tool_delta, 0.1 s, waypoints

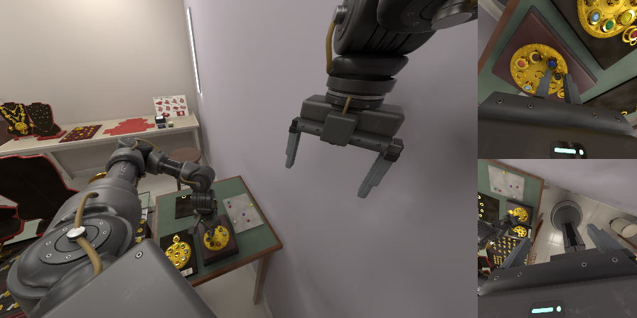R 147 177 215, 0 100 0, 78 0 -62, 110. L -128 650 394, 0 100 0, -80 0 60, 25. Base. Camera 715, 0 56 83, 100 0 0

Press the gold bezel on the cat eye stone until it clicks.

R499501500 L500500488500499500500 B500500499
